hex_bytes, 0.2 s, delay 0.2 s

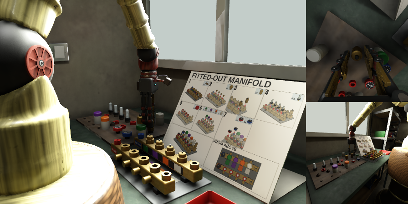R -21 303 979, 0 100 0, -34 -1 -94, 41. Base. Camera 1215, -1 22 97, 100 3 0

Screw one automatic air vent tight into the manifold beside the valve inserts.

800800800800800800DB2800800800
